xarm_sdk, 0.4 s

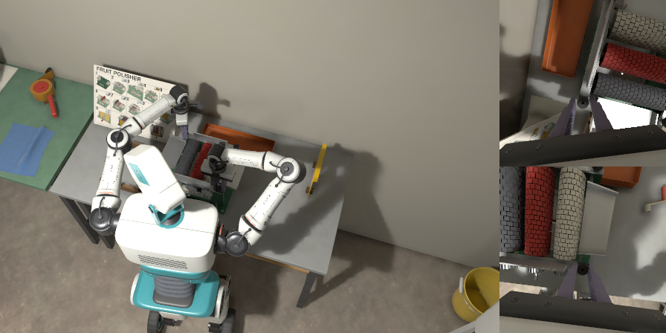R 339 -115 152, 0 0 -100, -16 -99 0, 25. L 594 90 153, 0 0 -100, -97 -25 0, 34. Base. Camera -559 -346 1832, 52 6 -85, 15 -99 2
right.set_servo_cartesian([338.9, -114.9, 152.1, -180.0, 0.3, -9.1])
right.set_gripper_position(166)
left.set_servo_cartesian([594.4, 89.8, 153.3, -179.9, 0.1, -75.4])
left.set_gripper_position(226)
base.move(0.0, 0.0, 0.0)

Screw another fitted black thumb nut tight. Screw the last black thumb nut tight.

right.set_servo_cartesian([338.9, -114.8, 154.1, -180.4, 0.1, -9.1])
right.set_gripper_position(0)
left.set_servo_cartesian([594.8, 89.7, 154.0, -179.9, -0.3, -26.9])
left.set_gripper_position(222)
base.move(-0.1, 0.0, 0.0)
